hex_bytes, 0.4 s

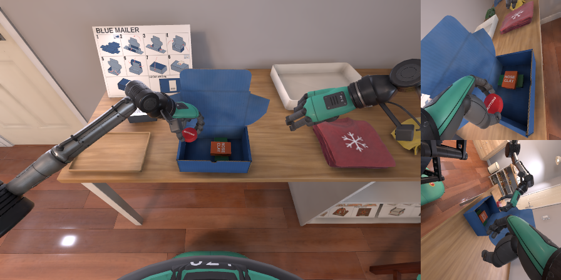R 259 381 354, -6 91 40, -99 0 -14, 36, tips 15 21 124, 24 72 125, 6 72 125, -10 40 66, -21 39 60. L -66 458 384, -2 100 0, -76 -1 -65, 44, tips 15 -17 124, 24 -74 125, 6 -78 125, -10 -43 56, -22 -42 51. Base. Head 0 49. Camera 585, 0 79 61, 100 0 0

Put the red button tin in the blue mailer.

8008008008008008009F48008008008008008008008008008008008008008008008746FDB6D80E7F07DEB14800800800800800800800800800800800800800800800800800800800800
